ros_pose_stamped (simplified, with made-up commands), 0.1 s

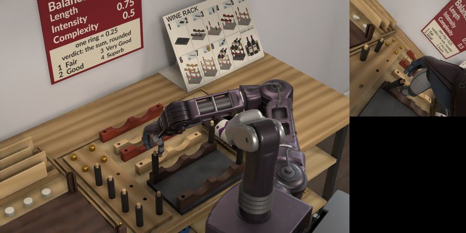R 518 -245 155, -1 -1 -100, 98 -20 0, 34, tips 13 16 105, 20 62 106, 5 63 106, -8 35 52, -18 33 48. Base. Camera -291 673 1209, 50 -62 -61, -78 -62 -1
pose: {position: {x: 0.5177, y: -0.2448, z: 0.1555}, orientation: {x: 0.773, y: 0.634, z: -0.008, w: 0.003}}
gripper: {position: 0.0338}
thumb: {thumb_x: 0.0129, thumb_y: 0.0159, thumb_z: 0.1049}
index: {index_x: 0.0201, index_y: 0.0620, index_z: 0.1055}
middle: {middle_x: 0.0054, middle_y: 0.0626, middle_z: 0.1055}
ring: {ring_x: -0.0084, ring_y: 0.0348, ring_z: 0.0523}
little: {little_x: -0.0183, little_y: 0.0334, little_z: 0.0476}
base: {forward: 0.0000, left: 0.0000, turn_left: 0.000}

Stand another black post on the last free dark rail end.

pose: {position: {x: 0.5083, y: -0.2347, z: 0.1789}, orientation: {x: 0.748, y: 0.664, z: -0.007, w: 0.003}}
gripper: {position: 0.0340}
thumb: {thumb_x: 0.0130, thumb_y: 0.0160, thumb_z: 0.1049}
index: {index_x: 0.0202, index_y: 0.0618, index_z: 0.1055}
middle: {middle_x: 0.0053, middle_y: 0.0628, middle_z: 0.1059}
ring: {ring_x: -0.0084, ring_y: 0.0347, ring_z: 0.0533}
little: {little_x: -0.0182, little_y: 0.0338, little_z: 0.0487}
